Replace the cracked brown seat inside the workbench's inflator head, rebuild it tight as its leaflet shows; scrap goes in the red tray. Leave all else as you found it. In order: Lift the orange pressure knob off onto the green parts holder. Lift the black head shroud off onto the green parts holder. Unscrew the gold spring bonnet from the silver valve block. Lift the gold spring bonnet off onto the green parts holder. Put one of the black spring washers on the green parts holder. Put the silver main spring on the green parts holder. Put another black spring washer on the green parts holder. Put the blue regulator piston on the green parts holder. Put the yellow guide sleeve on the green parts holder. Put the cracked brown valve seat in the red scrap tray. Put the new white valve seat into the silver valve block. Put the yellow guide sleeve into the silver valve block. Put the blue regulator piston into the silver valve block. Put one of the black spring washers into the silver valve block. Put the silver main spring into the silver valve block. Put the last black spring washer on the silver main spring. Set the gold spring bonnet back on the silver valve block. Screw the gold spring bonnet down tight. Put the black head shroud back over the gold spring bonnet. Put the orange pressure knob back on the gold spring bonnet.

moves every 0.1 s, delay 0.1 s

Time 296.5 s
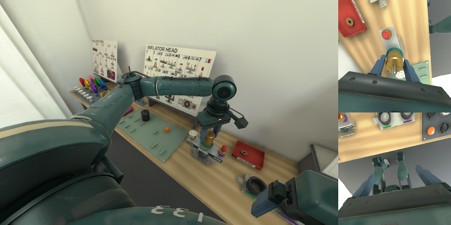C537 R553574259500600499579500438110e620534230 L540595329500600500410500457049e467547348

L500500500499445500500
L500500500499445500500
L500500500500445501500e501499500
L500500500500446501500
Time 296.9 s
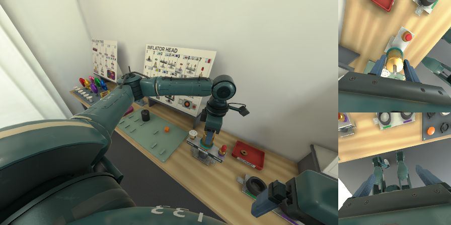C537 R553574259500600499579500438110e620534230 L540595329500600500471500404049e467547348

L500500500500445500500
L500500500500445500500e499497501
L500500500499445500500
L500500500499445500500
